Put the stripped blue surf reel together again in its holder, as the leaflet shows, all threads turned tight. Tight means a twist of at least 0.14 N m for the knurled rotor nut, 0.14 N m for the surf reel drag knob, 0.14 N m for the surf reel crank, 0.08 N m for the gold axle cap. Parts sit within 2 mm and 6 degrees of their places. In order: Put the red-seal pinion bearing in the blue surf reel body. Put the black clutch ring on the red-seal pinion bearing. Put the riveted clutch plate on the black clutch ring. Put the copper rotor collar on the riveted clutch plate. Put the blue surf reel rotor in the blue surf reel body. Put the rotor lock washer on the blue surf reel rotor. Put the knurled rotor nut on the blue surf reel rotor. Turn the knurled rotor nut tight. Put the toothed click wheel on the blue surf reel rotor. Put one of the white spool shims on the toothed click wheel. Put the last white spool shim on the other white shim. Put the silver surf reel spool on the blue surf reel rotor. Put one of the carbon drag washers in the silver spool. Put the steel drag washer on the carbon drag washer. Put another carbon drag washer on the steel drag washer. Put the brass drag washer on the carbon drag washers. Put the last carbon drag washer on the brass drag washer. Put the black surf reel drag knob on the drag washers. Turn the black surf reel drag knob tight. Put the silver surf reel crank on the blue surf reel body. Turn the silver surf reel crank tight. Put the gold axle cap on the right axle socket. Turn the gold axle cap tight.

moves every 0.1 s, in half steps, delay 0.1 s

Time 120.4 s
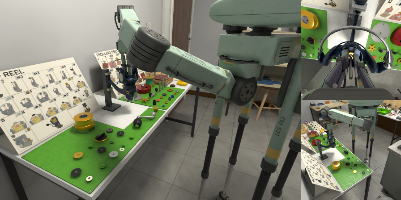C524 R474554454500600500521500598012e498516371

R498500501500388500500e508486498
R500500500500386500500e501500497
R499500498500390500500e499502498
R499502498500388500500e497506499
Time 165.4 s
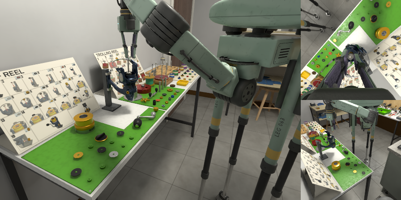C524 R477531445500600500405500468016e508503367

R489506525e479514521
R485510538e466526536
R483514543e470520540
R487520530
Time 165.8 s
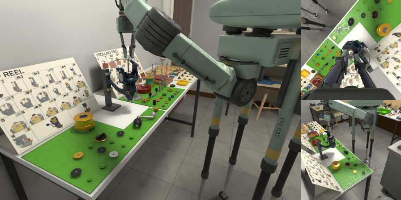C524 R474533451500600500405500468016e504506372

R495526513
R499540503
R499550498
R500556500
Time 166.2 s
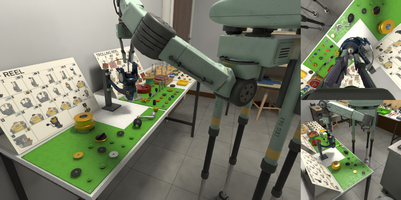C524 R473540454500600500405500468016e501509375

R500554500
R500544500
R500526500
R500510500
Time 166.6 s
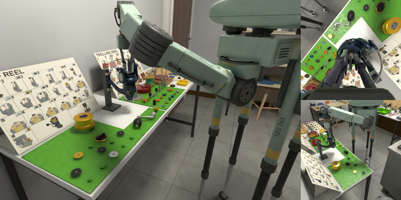C524 R473550454500600500405500468016e500513372

hold
hold
R500504500500500500507
hold
